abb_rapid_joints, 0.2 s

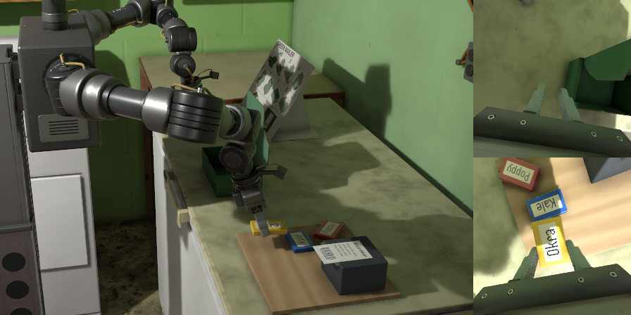R joints 100 58 -120 117 -61 -21 -27, 501 -397 70, 31 -4 -95, -14 -99 0, 54. L joints 100 36 -109 127 -65 -23 -4, 506 192 123, 37 -14 -92, -4 -99 14, 30. Torso joints 841. Base. Camera 43 -1754 870, 25 88 -40, 96 -27 1
T_ROB_R: MoveAbsJ [100.4,58.2,-119.6,117.4,-60.8,-21.0,-26.9], vmax, fine, tool0;
T_ROB_R: g_MoveTo 53.9;
T_ROB_L: MoveAbsJ [100.2,36.1,-109.1,126.6,-65.2,-22.8,-3.6], vmax, fine, tool0;
T_ROB_L: g_MoveTo 29.8;
Set_torso [840.8];
Set_base [0.0,0.0,0.0];

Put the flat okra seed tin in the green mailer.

T_ROB_R: MoveAbsJ [104.1,53.5,-117.7,120.9,-66.1,-18.3,-18.5], vmax, fine, tool0;
T_ROB_R: g_MoveTo 49.8;
T_ROB_L: MoveAbsJ [100.0,36.1,-109.2,126.4,-65.0,-22.9,-4.0], vmax, fine, tool0;
Set_base [-0.1,0.0,0.0];
